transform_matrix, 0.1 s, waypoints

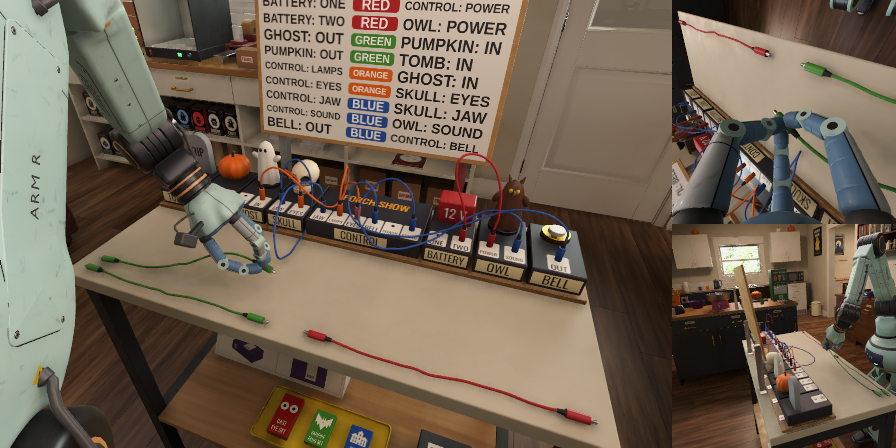R 375 71 76, 7 -60 -80, 30 77 -56, 2, tips 0 -6 141, 10 2 143, -10 2 143. Base. Camera -41 -224 491, 77 30 -56, 36 -93 0
matrix: -0.951 0.300 0.072 0.375 0.199 0.773 -0.602 0.071 -0.236 -0.558 -0.795 0.076; gripper: 0.002; thumb: 0.000 -0.006 0.141; index: 0.010 0.002 0.143; middle: -0.010 0.002 0.143
base: 0.000 0.000 0.000

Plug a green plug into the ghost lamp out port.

matrix: -0.871 0.479 0.111 0.385 0.360 0.775 -0.519 0.085 -0.335 -0.412 -0.847 0.100; gripper: 0.000; thumb: 0.000 -0.001 0.138; index: -0.007 -0.004 0.132; middle: 0.007 -0.004 0.133
